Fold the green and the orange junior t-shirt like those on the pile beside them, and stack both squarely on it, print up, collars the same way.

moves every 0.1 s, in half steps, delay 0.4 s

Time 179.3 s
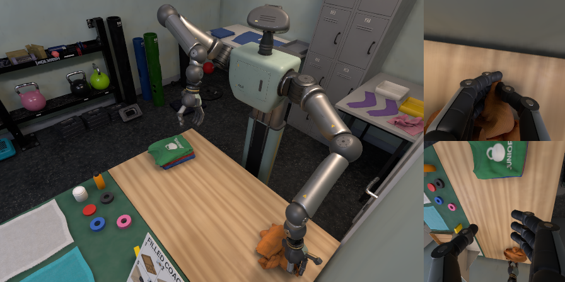C541 R477671482488595472580526554060t500461645i523539647m500538647r477538647e450575562 L591747346522595478429500430000t500511645i523504645m500494648r477499646e619634403

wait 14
R500506500498498499500t500497500i500502500m500503500r500503500 L497484505499500502500
R502516497495496497500t500493500i500506500m500506500r500507500 L495470509498500503500
R502526492493496493500t500490500i500509500m500509500r500510500 L492454514496500507500
R505532489491494492500t500489500i500511500m500511500r500511500 L488442519498500508500
R505534489491492492500t500488500i500511500m500512500r500511500 L488438519498500508500
R503534488489492491500t500488500i500512500m500512500r500511500 L486438519499502509500
R503530488489494491500t500487500i500512500m500512500r500512500 L486440519496502510500
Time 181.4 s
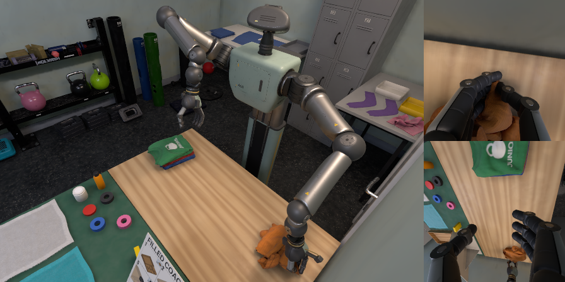C541 R477674480491595469579525555070t500455645i523543647m500543647r477543647e448578562 L590742347519595477429497430000t500511645i523504645m500494648r477499646e624631404

R503530488489494491500t500489499i500509499m500509499r500509499 L484440518495502511500
R504528490489492491500 L485442521495500511500
R504526490489492491500e485530512 L484442523494500510500
R504524490491492492500t500498500i500501500m500501500r500501500e488528509 L484442523491502511500
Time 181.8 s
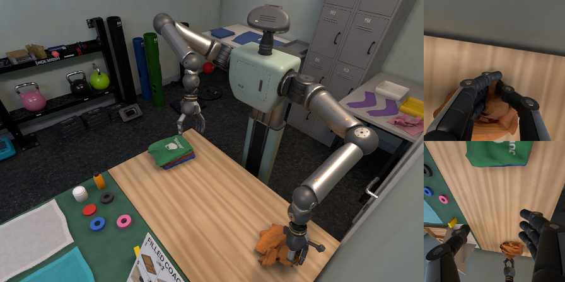C541 R478682477499593463578524558098t500442646i523558647m500558647r477557647e443587563 L587728351512596474429491431000t500511645i523504645m500494648r477498646e633626406

R504522490491492492500t500499500 L484442523493502512500
R504520490489494491500 L481444523493502512500t500490496m500510496r500501499
R502518492489496491500 L480444525494502510500t500489495i500501499r500502499
R502518492489496491500 L479444527493502512500t500487494i500502499m500511495r500503498
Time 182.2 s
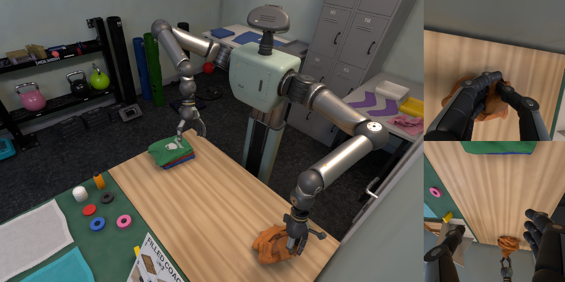C541 R479688474507590456576523561109t500436645i523563646m500563646r477562646e439594565 L583716355504595469429481432000t500511645i523504645m500494648r477498646e642624410

R502516492486496492500 L479444527493502512500t500486494m500512495
R502516492486496492500 L479444527493502512500t500485493i500503499m500513495r500503499
R503516495489498491500 L477446526493502512500t500484492m500514494r500503498
R503514495489498491500 L476448527493502512500r500503499
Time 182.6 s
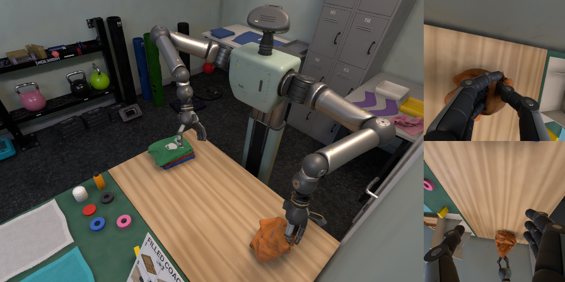C541 R480692471515585450575523562110t500435645i523563646m500563647r477563646e437601568 L579704360495593464430471434000t500511645i523505644m500494648r477499645e649623414

R503512495489496491500 L478448529494502510500
R500510496489496491500 L479452527494502510500
R500508496490498494500 L481458523495502509500
R501504498491498495500 L486470519496500507500
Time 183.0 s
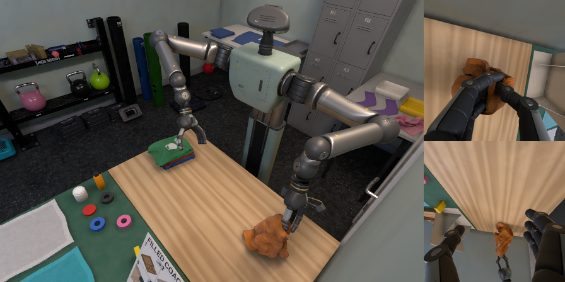C541 R480696469522580443575524562110t500435645i523563646m500563647r477563646e435609572 L573693365486590459432461438000t500510645i523507643m500493649r477501644e653623416

R503502499 L490478513497500505500
L493488507
R502498501498500499500 L498496503
hold
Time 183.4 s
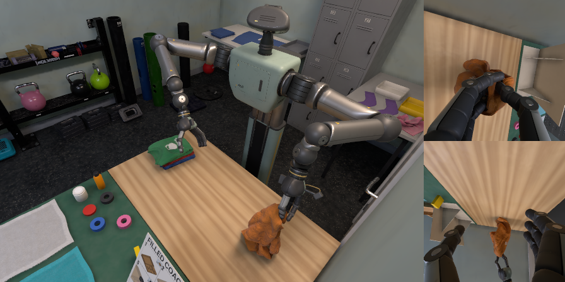C541 R481698467527574439575524562110t500435645i523563646m500563647r477563646e434614576 L569684370480587455434454440000t500510645i523507643m500493648r477501644e655622418

hold
hold
hold
R500498504
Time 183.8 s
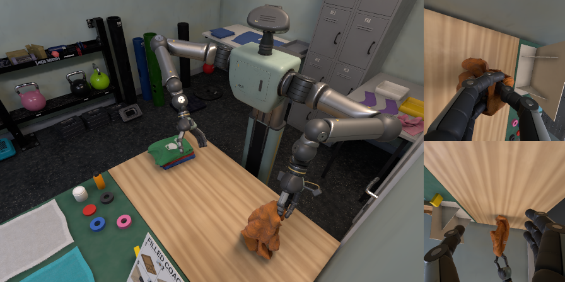C541 R481698467528573438575524562110t500435645i523563646m500563647r477563646e434614576 L568683370479587455435453440000t500510645i523507643m500493648r477501644e655622418

hold
hold
hold
hold
hold
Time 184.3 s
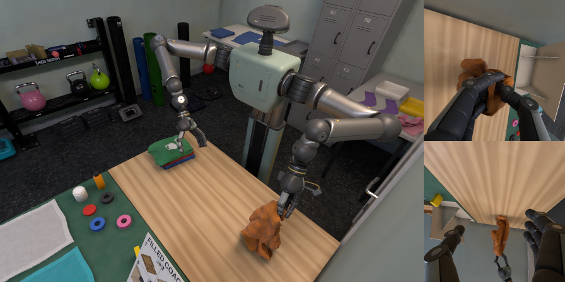C541 R481698467528573438575524562110t500435645i523563646m500563647r477563646e434614576 L568683370479587455435453440000t500510645i523507643m500493648r477501644e655622418

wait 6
R500494504 L495486509498502503500
R500490504498500499500 L486474515497502505500
R500484504 L478462524498502508500
R497482505497500498500 L472454530496502510500t500487494i500499500m500513495r500501500
R496480507 L471452532495502509500t500491496i500497501m500511496r500498500
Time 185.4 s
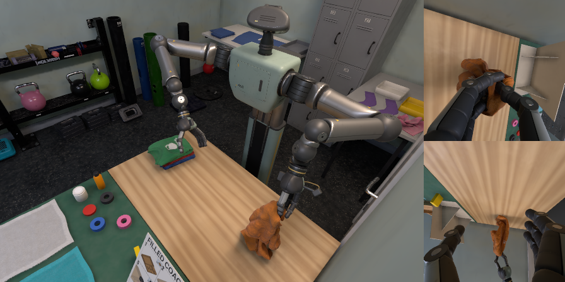C541 R481698467528573438575524562110t500435645i523563646m500563647r477563646e434614577 L568683370479587455435453441000t500510645i523507643m500493648r477501644e655622418

R497480505498498496500e503490511 L468450529494502510500t500492497i500496502m500510497r500498501e490480494
R497480505 L468450529495502511500t500491496i500498501m500511496r500499500
R497480505497500498500 L469452530495502511500t500489495r500501499
R497478505497500498500 L468454532496502510500t500487494i500501499m500512495r500503499
